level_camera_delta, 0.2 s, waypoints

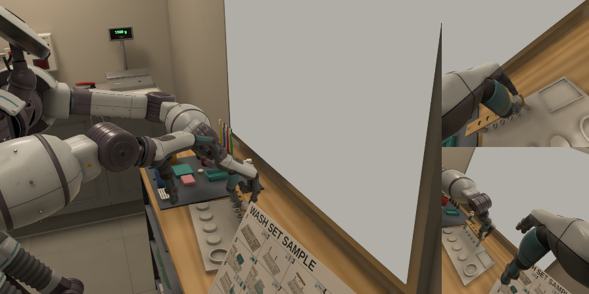R -88 413 887, 34 88 32, 65 -47 60, 119, tips 21 -14 152, 30 130 154, 6 130 155. L 41 645 1169, 1 100 0, -98 1 -20, 8, tips 19 -39 153, 24 -79 155, 9 -55 87. Base. Camera 762, -2 36 93, 100 5 0

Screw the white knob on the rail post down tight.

R500500500t500500500i500500500m500500500 L500500500500500500492t498482496i504518495m500500499 B500500500
